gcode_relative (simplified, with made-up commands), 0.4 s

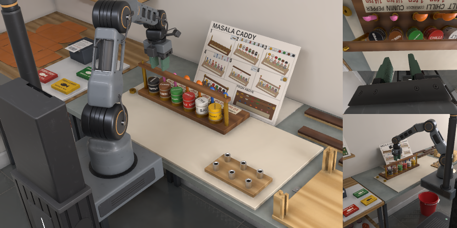R 480 196 194, 1 0 -100, 15 -99 0, 39. Base. Camera -656 -1101 1096, 56 62 -55, 70 -71 -9

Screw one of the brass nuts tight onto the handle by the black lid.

G91 G1 X-4.2 Y55.6 Z0.5 A-0.5 B0.0 C23.9 S39.2
